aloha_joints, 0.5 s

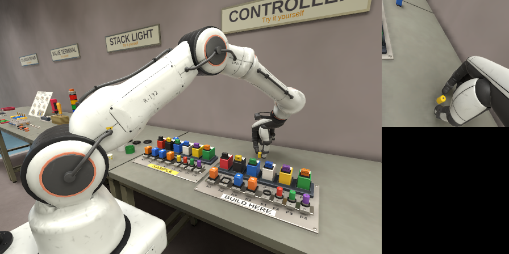R joints 26 52 65 26 64 -107, 766 -196 784, 0 0 -100, 76 65 0, 18, tips 21 38 177, 22 93 178, 9 62 105, -14 57 94, -30 55 85. Torso joints 421. Base. Camera -85 -353 1150, 82 51 -28, 52 -85 -4
[0.452, 0.906, 1.139, 0.447, 1.117, -1.866, 0.13, 0.021, 0.038, 0.177, 0.022, 0.093, 0.178, 0.009, 0.062, 0.105, -0.014, 0.057, 0.094, -0.030, 0.055, 0.085, 0.421, 0.000, 0.000, 0.000]

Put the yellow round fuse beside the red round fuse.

[0.453, 0.911, 1.144, 0.455, 1.108, -1.873, 0.03, 0.021, 0.048, 0.177, 0.023, 0.083, 0.178, 0.009, 0.062, 0.105, -0.014, 0.057, 0.094, -0.030, 0.055, 0.085, 0.421, 0.000, 0.000, 0.000]
